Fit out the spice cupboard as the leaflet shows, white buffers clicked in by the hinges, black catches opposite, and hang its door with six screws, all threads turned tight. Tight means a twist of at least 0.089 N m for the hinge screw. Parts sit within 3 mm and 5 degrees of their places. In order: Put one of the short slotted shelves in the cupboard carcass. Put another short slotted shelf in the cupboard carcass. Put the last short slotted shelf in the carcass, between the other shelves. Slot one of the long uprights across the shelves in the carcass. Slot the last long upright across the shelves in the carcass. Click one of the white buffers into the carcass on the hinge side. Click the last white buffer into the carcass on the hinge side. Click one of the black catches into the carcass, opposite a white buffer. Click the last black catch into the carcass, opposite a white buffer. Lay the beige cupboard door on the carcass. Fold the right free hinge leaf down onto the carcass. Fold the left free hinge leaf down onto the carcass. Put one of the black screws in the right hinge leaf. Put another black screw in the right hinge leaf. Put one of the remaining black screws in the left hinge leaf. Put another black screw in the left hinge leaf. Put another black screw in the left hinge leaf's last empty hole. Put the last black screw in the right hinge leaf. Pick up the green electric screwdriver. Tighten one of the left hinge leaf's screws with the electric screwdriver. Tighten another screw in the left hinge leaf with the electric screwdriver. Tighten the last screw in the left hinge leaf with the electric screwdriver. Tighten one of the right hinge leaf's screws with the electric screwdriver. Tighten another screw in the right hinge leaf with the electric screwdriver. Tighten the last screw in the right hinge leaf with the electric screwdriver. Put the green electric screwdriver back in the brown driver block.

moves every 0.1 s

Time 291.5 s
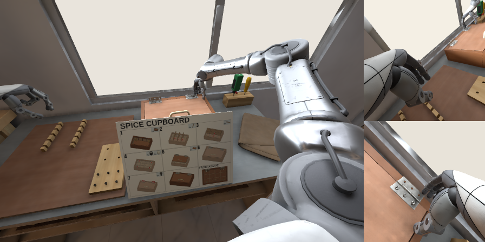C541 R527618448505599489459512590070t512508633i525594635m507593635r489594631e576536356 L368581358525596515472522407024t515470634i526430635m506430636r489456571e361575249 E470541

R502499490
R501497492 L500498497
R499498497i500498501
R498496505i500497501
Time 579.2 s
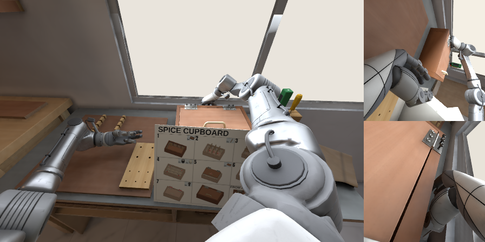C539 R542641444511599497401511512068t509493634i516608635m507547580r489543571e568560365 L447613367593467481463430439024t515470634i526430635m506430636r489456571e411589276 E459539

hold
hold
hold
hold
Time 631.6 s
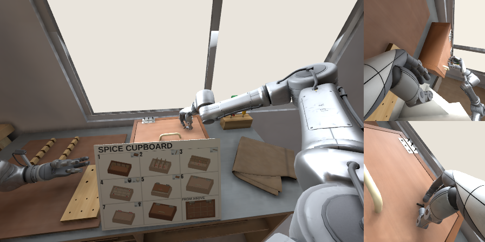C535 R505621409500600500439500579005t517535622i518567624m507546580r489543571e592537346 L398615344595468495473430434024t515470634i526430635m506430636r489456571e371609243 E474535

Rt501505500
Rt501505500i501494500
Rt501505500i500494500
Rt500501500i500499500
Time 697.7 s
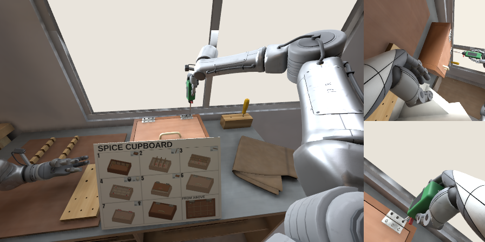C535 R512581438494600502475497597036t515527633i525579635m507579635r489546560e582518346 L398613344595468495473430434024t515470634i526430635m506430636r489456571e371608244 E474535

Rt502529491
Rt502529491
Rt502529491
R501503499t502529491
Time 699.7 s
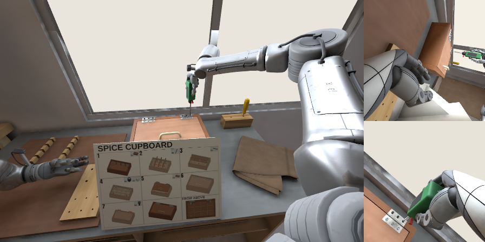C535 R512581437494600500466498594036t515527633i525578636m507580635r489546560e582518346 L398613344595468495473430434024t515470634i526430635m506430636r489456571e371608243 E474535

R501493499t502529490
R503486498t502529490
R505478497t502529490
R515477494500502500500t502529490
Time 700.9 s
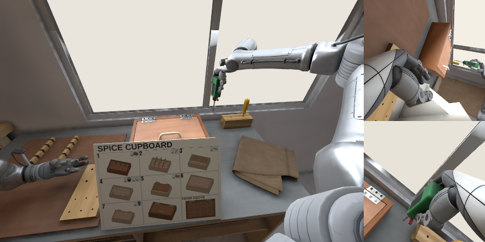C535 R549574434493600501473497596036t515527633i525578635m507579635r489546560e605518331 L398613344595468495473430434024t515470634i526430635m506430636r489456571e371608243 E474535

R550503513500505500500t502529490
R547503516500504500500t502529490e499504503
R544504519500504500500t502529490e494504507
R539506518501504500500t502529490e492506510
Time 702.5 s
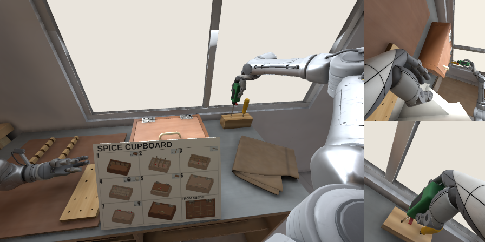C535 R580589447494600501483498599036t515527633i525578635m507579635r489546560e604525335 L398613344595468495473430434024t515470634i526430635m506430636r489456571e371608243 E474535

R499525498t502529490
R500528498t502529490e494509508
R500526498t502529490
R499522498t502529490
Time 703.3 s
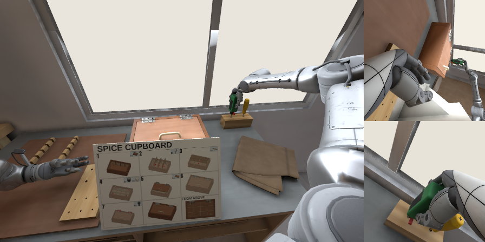C535 R580606447494600501483498599036t515527633i525578635m507579635r489546560e603530337 L398613344595468495473430434024t515470634i526430635m506430636r489456571e371608243 E474535

Rt502529490m499485495
Rt502529490
Rt502529490
R499497498t502529490
Rt502529490
Rt502529490
Rt502529490
Rt502529490
R499498498t501521495i499490498m499489497
Rt500506499i500497499m500497499
Rt500499500i500501500m500501500
R499497498
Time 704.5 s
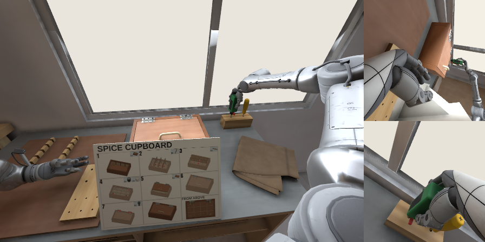C535 R580606447494600501483498599040t514524634i525580635m507581635r489546560e603530337 L398613344595468495473430434024t515470634i526430635m506430636r489456571e371608243 E474535

Ri500501500m500501500
Rt500500499i500501500m500501500
Rt500498500i500503500m500503500
Rt499491500i500506500m500507500r500499504
Rt498490500i500506500m500507500r500499506
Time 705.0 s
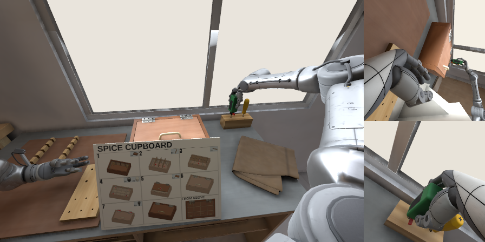C535 R580606447494600501483498599046t514521634i525583636m507584635r489546561e603530338 L398613344595468495473430434024t515470634i526430635m506430636r489456571e371608243 E474535

Rt499493500m500504500r500499506
Ri500501500m499500500r500499506
Rm500498500r500499505
R500496498r500499504
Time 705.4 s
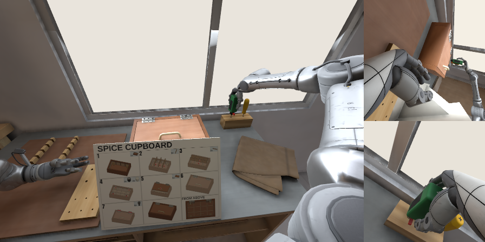C535 R580606447494600501483498599057t513514634i525587636m506588635r489544569e603530337 L398613344595468495473430434024t515470634i526430635m506430636r489456571e371608243 E474535

R500487498
R499476498
R499466498
R499461498
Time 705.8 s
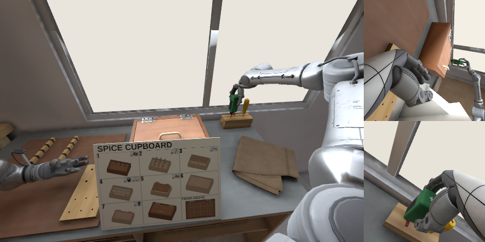C535 R580598447494600501483498599056t513514634i525587636m507587635r489544571e604528336 L398613344595468495473430434024t515470634i526430635m506430636r489456571e371608243 E474535

R499459498e497488497
R500462498e495488499
R500468498
R499477498
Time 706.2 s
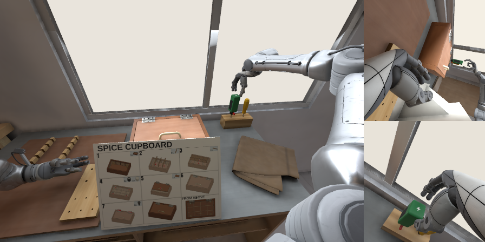C535 R580583447494600501483498599056t513514634i525587636m507587635r489544571e604523334 L398613344595468495473430434024t515470634i526430635m506430636r489456571e371608243 E474535

R499487499
hold
hold
hold
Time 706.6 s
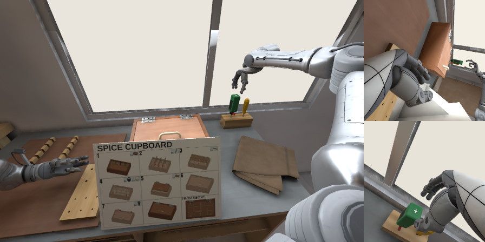C535 R580580447494600501483498599056t513514634i525587636m507587635r489544571e604522334 L398613344595468495473430434024t515470634i526430635m506430636r489456571e371608243 E474535

L499499498
L498499497 B500500499
L496499495500499500500 B500500497
L495499494 B500500494
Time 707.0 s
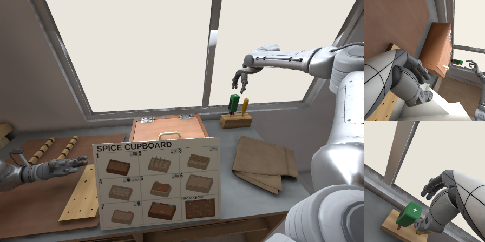C535 R580580447494600501483498599056t513514634i525587636m507587635r489544571e604522334 L397613343595468496474430434024t515470634i526430635m506430636r489456571e370608242 E474535

L493499492500498500500 B500500492
L491499490500498500500 B500500489
L488499488500497500500 B500500487
L487499487500497500500 B500500485
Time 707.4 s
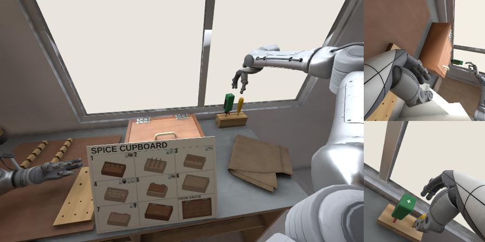C535 R580580447494600501483498599056t513514634i525587636m507587635r489544571e603522335 L393613340595468500476430433024t515470634i526430635m506430636r489456571e369609237 E474535

L486500485500497500500 B500500484
L484499484501497500500 B500500482
L483499482501496500500 B500500481
L483500481500496500500 B500500479
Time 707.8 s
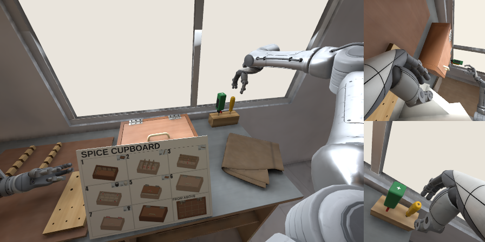C535 R580580447494600501483498599056t513514634i525587636m507587635r489544571e603522335 L387613333595468504480430431024t515470634i526430635m506430636r489456571e366609230 E474535

L482499479500496499500 B500500478
L481499478500495499500 B500500476
L481499477500495500500 B500500476
L481499477500495500500 B500500475
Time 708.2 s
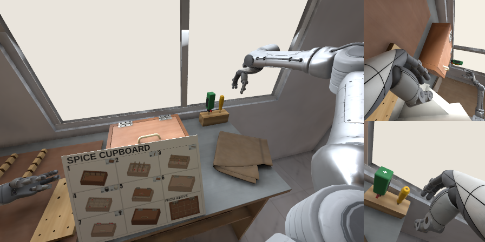C535 R580580447494600501483498599056t513514634i525587636m507587635r489544571e603522335 L379613325594468511484430430024t515470634i526430635m506430636r489456571e364609219 E474535

L481499476501495500500 B500500475
L481500475501495500500 B500500475
L483500475500496500500 B500500475
L483500476500496499500 B500500475
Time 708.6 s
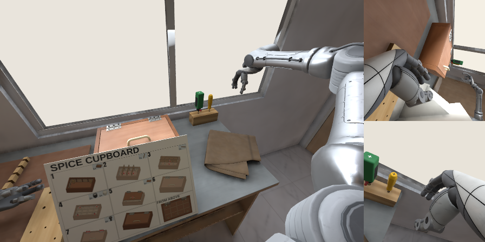C535 R580580447494600501483498599056t513514634i525587636m507587635r489544571e603522335 L371613316593468517489430429024t515470634i526430635m506430636r489456571e363609209 E474535

L484499477500495499500 B500500476
L485499477500495500500e498495478 B500500477
L486499477500496500500e498494479 B500500478
L487500478500496500500 B499500479
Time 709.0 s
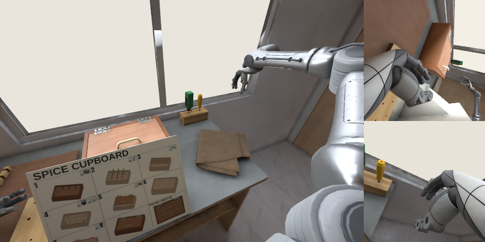C535 R580580447494600501483498599056t513514634i525587636m507587635r489544571e603522335 L365613307592468524494430429024t515470634i526430635m506430636r489456571e362607199 E474535

R500499498 L488500479500496500500 B499500480
L489499480501497500500 B500500482
L490499482501497500500 B500500484
L492500485 B500500486
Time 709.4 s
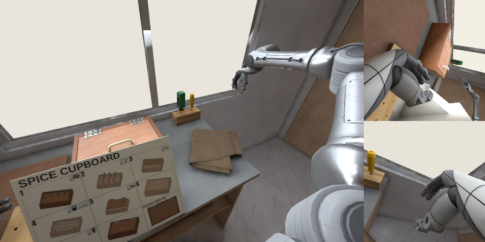C535 R580580447494600501483498599056t513514634i525587636m507587635r489544571e603522335 L361613300590468528498430428024t515470634i526430635m506430636r489456571e363606191 E474535

L493499487500498500500 B500500487
L495499489500498500500 B500500489
L496500491 B500500492
L498499493500499500500 B500500495
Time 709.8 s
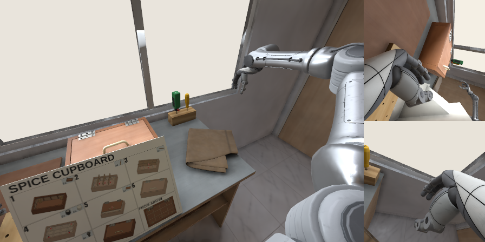C535 R580580447494600501483498599056t513514634i525587636m507587635r489544571e604522335 L358613296590468530499430428024t515470634i526430635m506430636r489456571e363605188 E474535

L498499496 B500500497
hold
hold
hold
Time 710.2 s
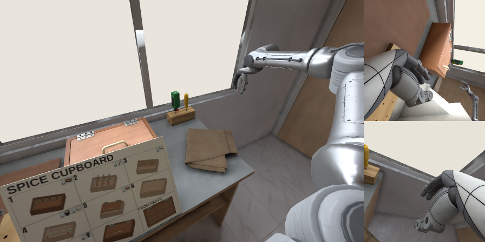C535 R580580447494600501483498599056t513514634i525587636m507587635r489544571e604522335 L358613296590468531500430428024t515470634i526430635m506430636r489456571e363605187 E474535

R501509492500502500500
R502520484500505499500
R503532475500508499500
R503539470500509499500
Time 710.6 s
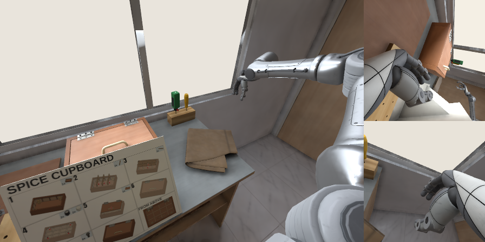C535 R581589440495600501491498600056t513514634i525587636m507587635r489544571e609523331 L358613296590468531500430428024t515470634i526430635m506430636r489456571e363605187 E474535

R503544467499509499500
R503545467499510499500
R504545467499511499500
R504545467499511499500
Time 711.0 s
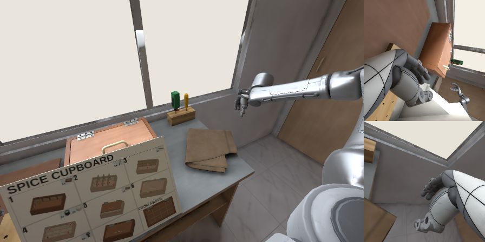C535 R582608427498600501506499600056t513514634i525587636m507587635r489544571e616526325 L358613296590468531500430428024t515470634i526430635m506430636r489456571e363605188 E474535

R504544468499510499500
R503543469500509499500e504507498
R501541474500508499500e501509502
R499539479500506500500e498513507
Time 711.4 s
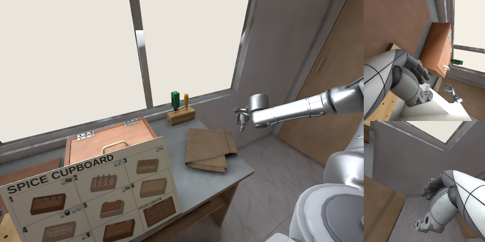C535 R583626416500600501518499598056t513514634i525587636m507587635r489544571e619530323 L358613296590468531500430428024t515470634i526430635m506430636r489456571e363605188 E474535

R498538487499504500500e495513510
R497535493
R496529497500501500500
R496523498
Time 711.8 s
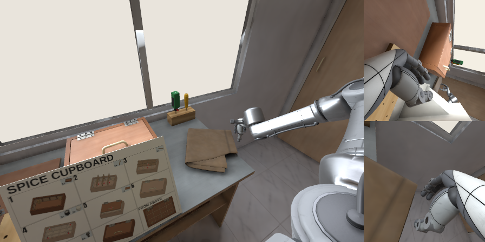C535 R582640413500600500521500598056t513514634i525587636m507587635r489544571e617536327 L358613296590468531500430428024t515470634i526430635m506430636r489456571e363605187 E474535

R498513499
hold
R500499499
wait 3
R501499500
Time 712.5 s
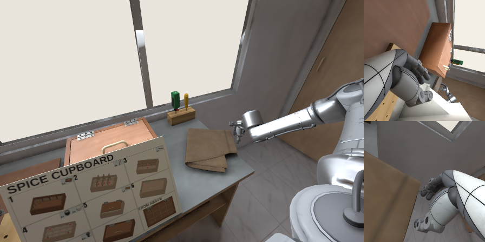C535 R581642413500600500521500598056t513514634i525587636m507587635r489544571e616538329 L358613296590468531500430428024t515470634i526430635m506430636r489456571e363605188 E474535

R501500500
hold
hold
hold
R495498499
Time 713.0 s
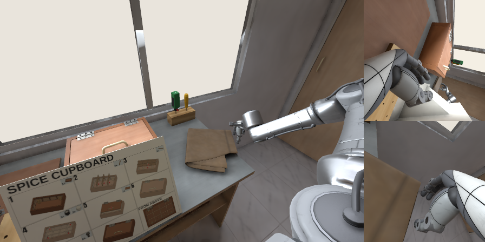C535 R581643413500600500521500598056t513514634i525587636m507587635r489544571e616538329 L358613296590468531500430428024t515470634i526430635m506430636r489456571e363605188 E474535

R490498499
R487498501500499500500
R487499504500496500500
R486499508500493500500
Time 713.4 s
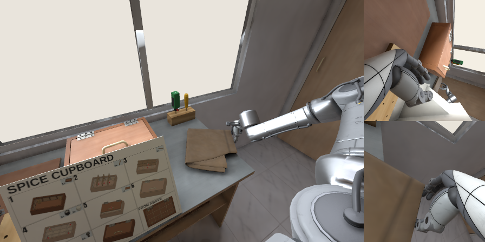C535 R577642414500600500519500598056t513515634i525587636m507587635r489544571e614538331 L358613296590468531500430428024t515470634i526430635m506430636r489456571e363605188 E474535

R483499509500491500500
R481498510500490500500
R480498510500489500500i501500500
R479499509500489500500
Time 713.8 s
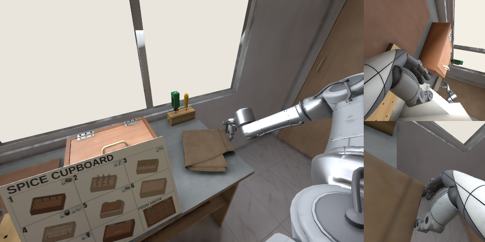C535 R570642418500600500505500600056t513515634i525587636m507587635r489544571e611539334 L358613296590468531500430428024t515470634i526430635m506430636r489456571e363605188 E474535

R479499508501489500500e487500511
R478499507501489500500e487501511
R480499506500490500500
R487499503500494501500
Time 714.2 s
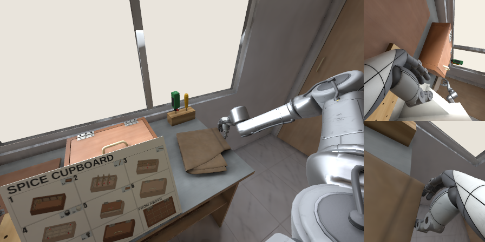C535 R561642422501600500490500599056t513515634i526587636m507587635r489544571e606540338 L358613296590468531500430428024t515470634i526430635m506430636r489456571e363605187 E474535

hold
Ri501499500
hold
R500499499500499500500
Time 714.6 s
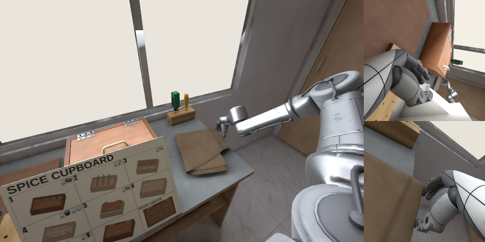C535 R559642422500600500488500599056t513515634i526587636m507587635r489544571e606540338 L358613296590468531500430428024t515470634i526430635m506430636r489456571e363605187 E474535

R495499500500497500500
R490499501500495500500i500498499
R484499503500493500500
R482499503500491500500
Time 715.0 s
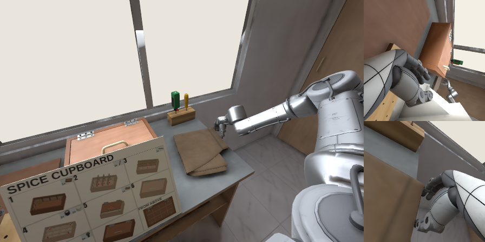C535 R556642423500600500482500598056t513515634i526586635m507587635r489544571e604540340 L358613296590468531500430428024t515470634i526430635m506430636r489456571e363605187 E474535

R480498502500490500500
R481498502500490500500
R482499501500491500500i500500501
R484499500501492500500
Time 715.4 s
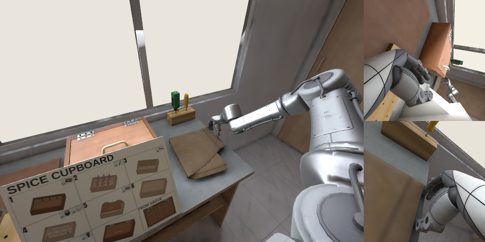C535 R548642424500600500468500595056t513515634i526586635m507587635r489544571e600540342 L358613296590468531500430428024t515470634i526430635m506430636r489456571e363605187 E474535

R488499499501494500500i499500501
R491499499500496500500
hold
hold
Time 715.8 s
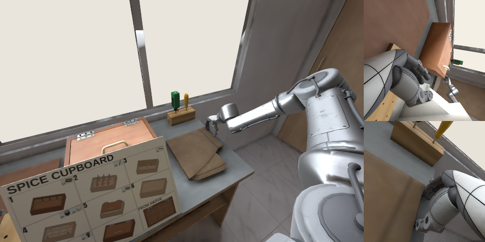C535 R544642424500600500463500593056t513515634i525586636m507587635r489544571e598540344 L358613296590468531500430428024t515470634i526430635m506430636r489456571e363605187 E474535

Ri501500500
hold
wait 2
R506495502t499497500i501504499m500504500
R511490503t499493500i501508499m500507500
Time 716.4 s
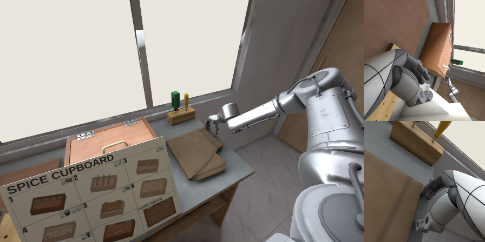C535 R546641425501600500463500593059t512513634i526589635m507589635r489544571e598540343 L358613296590468531500430428024t515470634i526430635m506430636r489456571e363605187 E474535

R511483500t498490500i500511499m500510500
R508477493t499491500i500509500m500509500
R507465487t499495500i500505500e514480486
R508456482m500502500e521478479
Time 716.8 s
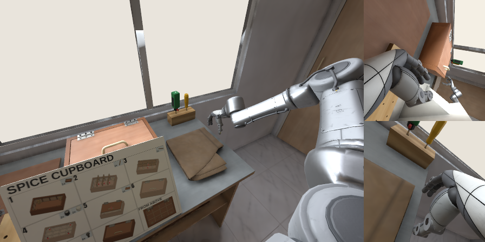C535 R549630422500600500463500593079t511504634i526599635m507599635r489544571e603533339 L358613296590468531500430428024t515470634i526430635m506430636r489456571e363605187 E474535

R509450479e524479475
R510448479
R509449479
R508452480
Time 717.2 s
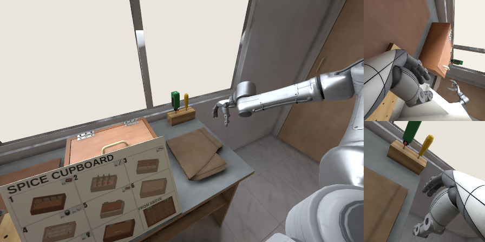C535 R553609414500600501463499593080t511503634i526599635m507599635r489544571e613524328 L358613296590468531500430428024t515470634i526430635m506430636r489456571e363605188 E474535

R507462484
R505472488
R503485493
hold
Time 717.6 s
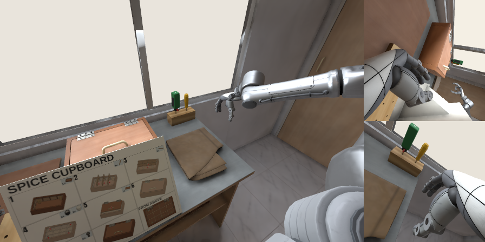C535 R554600410500600500463500593080t511503634i526599635m507599635r489544571e618522321 L358613296590468531500430428024t515470634i526430635m506430636r489456571e363605188 E474535

hold
R500499500
hold
hold
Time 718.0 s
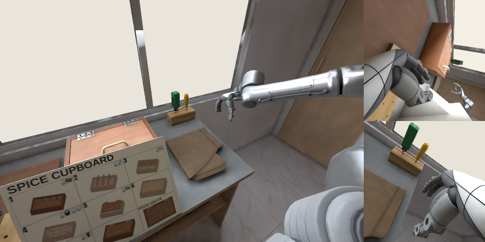C535 R554600410500600500463500593080t511503634i526599635m507599635r489544571e618522321 L358613296590468531500430428024t515470634i526430635m506430636r489456571e363605188 E474535

hold
hold
hold
hold
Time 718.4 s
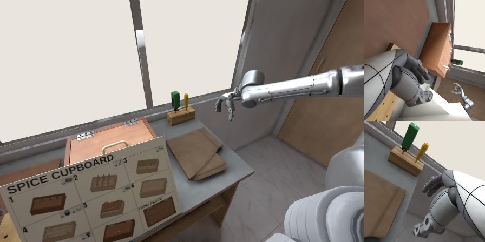C535 R554600410500600500463500593080t511503634i526599635m507599635r489544571e618521321 L358613296590468531500430428024t515470634i526430635m506430636r489456571e363605188 E474535

hold
hold
hold
hold
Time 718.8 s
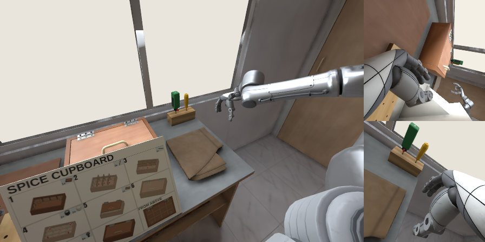C535 R554600410500600500463500593080t511503634i526599635m507599635r489544571e618521321 L358613296590468531500430428024t515470634i526430635m506430636r489456571e363605188 E474535

done
